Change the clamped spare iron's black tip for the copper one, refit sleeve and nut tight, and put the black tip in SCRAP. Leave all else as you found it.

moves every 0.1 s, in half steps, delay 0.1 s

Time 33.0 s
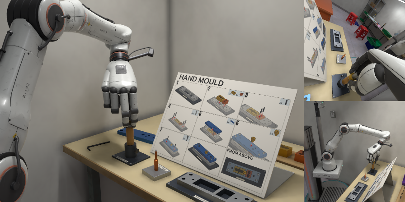C515 R484585493500600500512500401021t521544676i534587678m509586678r486557593l470556584e440501429

R499498498500448500500t501510498i499497499r500500496
R499498498500430500500t500511497i499495499r500500496l501501496
R499498496499412498500t500513496i499494498m499494497r500500496
R499498496501402498500t500514496m499493497r500501496l500501497
R501498498501396498500t500515496i499493498r500501496l500501497
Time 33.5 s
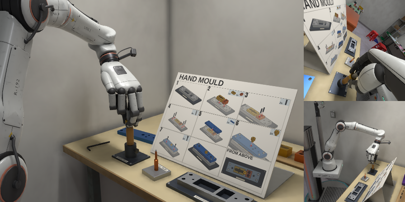C515 R484585493500600500569500428019t522546676i533587678m509585678r486557587l470557578e431493414

R501496498501396498500r500501496l500501497
R501496498501398498500r500501496l500501497
R501496498502402499500r500501497l500501497
R499496498502404499500
R499496498504408499500r499502498
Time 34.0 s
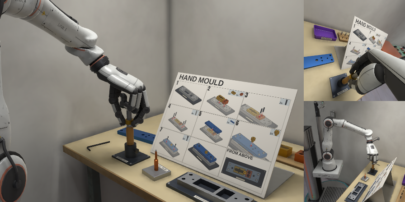C515 R484585492499600499599501515018t522546676i533586678m508585678r486559581l469559573e425487387

R499498498504422499500
R499498498504438499500
R500496500504448499500
R502496499502454499500
R502498499502458501500t499514496m500492497r500501499
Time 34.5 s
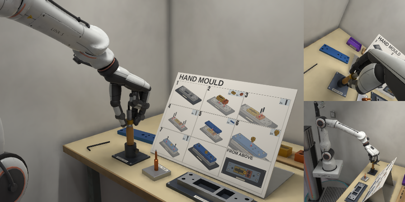C515 R484585492500600499570500572018t522547676i533587678m508586678r486560580l469559573e421487377

R500498500502462501500
R500498500502462499500
R500498500502462499500
R500498500501462502500
R500498500501460502500
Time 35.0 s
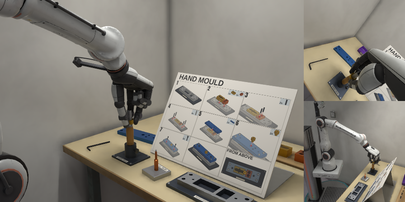C515 R484585492501600500539500592018t521547676i533586678m508586678r486561579l469559572e421487379

R500498500501456502500
R500498500500452500500
R500498500502446499500
R500498500502442501500
R500498500501436502500
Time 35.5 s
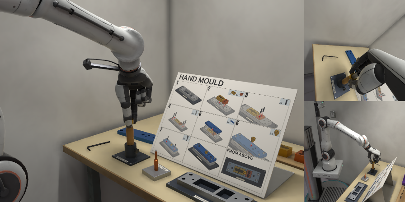C515 R484585492501600500494500600018t521546677i533586678m508586678r486561579l469559572e427487387

R500498500498428501500
R498498501498418501500
R498498501499410502500
R500498500497408503500
R498498501497416503500
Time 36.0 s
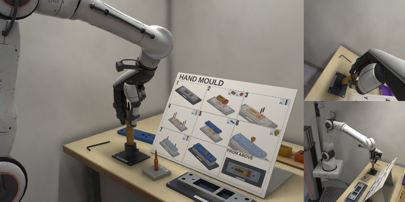C515 R484584492501600501427500569018t521546677i533586678m508585678r486561579l469559572e443492404

R498498501496430501500t500510497i500496499m500496498
R498498499496450501500t500502500i500499500m500499500
R498498499496468501500t500499500i500501500m500501500
Rt499499500i499502500m500502500
Rt499499500i500502500m500503500
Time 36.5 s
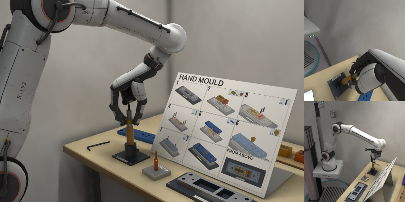C515 R484584493500600501403500526021t522543677i534587678m508586678r486561579l469559572e450497413

R499500498498500501500t499499500i500503500m500503500
Rt500497499i500504500m500505500r500499502l500499502
Rt500497499r500495505l500499505
Rt500498499i500502500r500497508l500498504
Rr500499505l501498507
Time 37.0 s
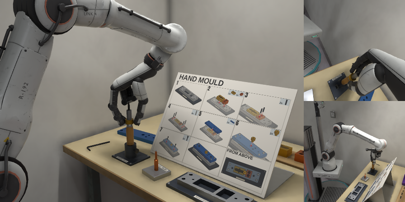C515 R484584493500600500403500526030t521540676i533591678m508591678r486558583l469558576e451497414

Rt500501500r500500503l501499505
R501498498r500501505l500501504
Rm501500500r500501505l501500502
Rl501500502
Rr500500503
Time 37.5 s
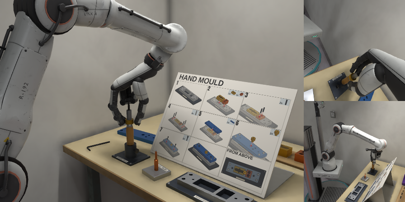C515 R484584493500600500403500526030t521541676i533592678m509592678r486558591l469557582e451497414

Rr500499502l500499502
R499498498500508500500
R499498498500520500500
R499498498500538500500
R498498499502556499500l501500500
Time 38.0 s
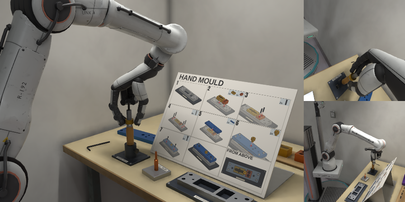C515 R485585493500600499409500540030t521541676i533592678m509592678r486557594l469556584e449495411

R497496497502576499500
R499496496502588499500
R499496498504592499500
R499496498504586499500
R499496496503578497500
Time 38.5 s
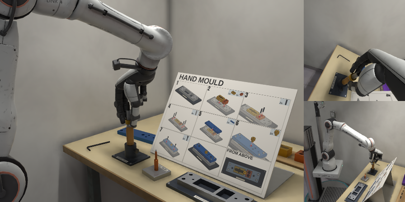C515 R484585493499600499464501593030t521541676i533592678m509592678r486557594l470556584e434488394

R498496499503570497500
R498496499503564497500
R499498498501556498500
R499498498501550498500
R498498501501546498500
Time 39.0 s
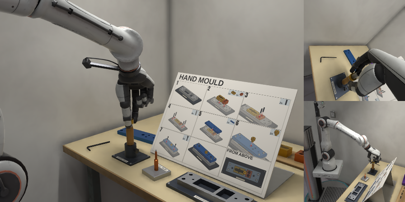C515 R485585492499600500522500598030t521541676i533592678m509592678r486557594l470556584e423487382

R498496501501542498500
R500496500499538498500
R499498498499536498500
R499500498499538498500
R500498500499538498500
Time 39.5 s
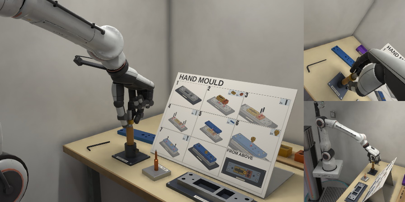C515 R484584492499600500557500582030t521541676i533592678m509592678r486557594l470556584e420487377

R500498500499540498500
R500498500499544498500
R500500500498548501500
R500500500498554501500
R500500500498566499500
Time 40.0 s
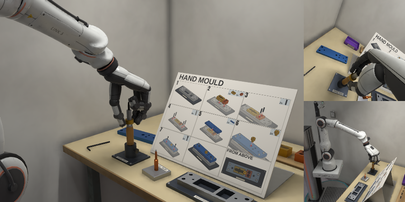C515 R484584493499600501587501550030t521541676i533592678m509592678r486557594l470556584e422487380

R500498500498578499500
R500498500498588499500
R500500500498592501500
R500502500498598501500
R500502500496602501500
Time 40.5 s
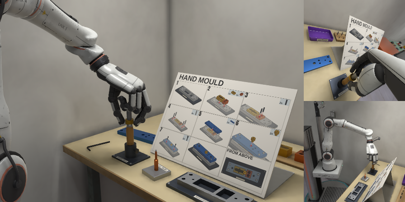C515 R485584492500600502595500470030t521541676i533592678m509592678r486557594l470556584e428489400

R498502501497604503500
R498502501497604503500m500499500
R500502500497596503500t500504500i500495500m500495500
R500504500499584502500
R499502498499564502500t500504500i500495500m500495500
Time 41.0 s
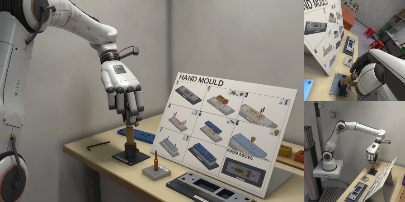C515 R485584493502600501534500406024t521543676i533588678m509588678r486557594l470556584e437499425

R499500498499544504500t501500500i500495500m500499500
R499500498499528504500t500499500i500495500
R499500498501514502500t501504499i500499499m499497499
R499500498500498500500t501511497i499497498m499494497r500500496l500500497
R498498499500482500500t502517496i499495498m499492497l501500496
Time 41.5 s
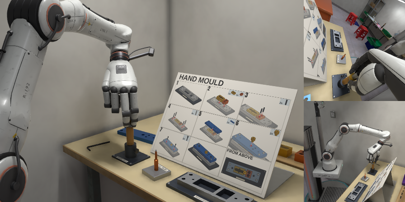C515 R485584493501600500512500401020t521544676i534585678m509586678r486557593l470556584e440502429

R498498499500460500500t501515496r500500496
R499498498500440500500t501515496i499493498r500500496l501501496
R499496496500420500500t500514496r500500496
R501496496500406500500r500501496l501501497
R499496498501396498500t499514496r500501496l500501497
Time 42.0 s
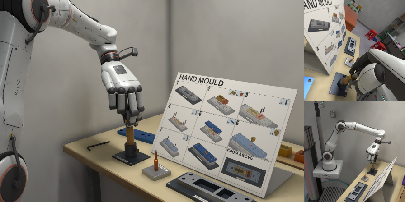C515 R484584493499600500567500426018t522546676i534585678m508585677r486557586l470557578e433494417

R499496498501394498500
R501496498501398498500r499501496l500501497
R501496498501398498500
R501496498502402499500r499501497l500501497
R501496498504406499500
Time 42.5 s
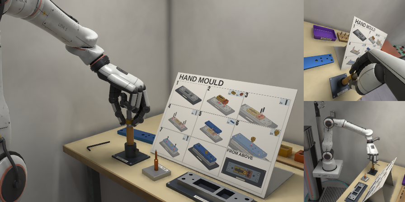C515 R484584493499600498599501513018t522545676i534585678m508585678r486558581l469558574e426487390

R501496496504414499500r500502498
R501496496504430499500
R501496498504440499500
R501496498504448499500
R501496498502456499500
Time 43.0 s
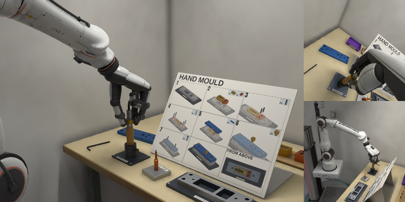C515 R484584493500600499571501571018t522546676i534585678m508585678r486560580l469559572e421487378

R502496499502458499500
R502496499502460501500
R502496499502462501500
R502496499502462499500t498514496r499501499
R502496499502460499500
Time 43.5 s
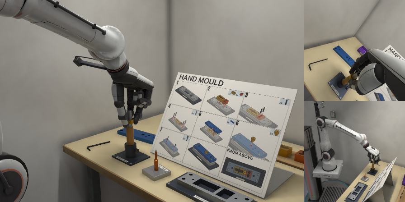C515 R484584492501600499540500592018t522546676i534585678m508585678r486560580l469559572e421487379

R502496499501458502500
R502496499501454502500
R502496499502450499500
R502496499502446499500
R502496501501440502500
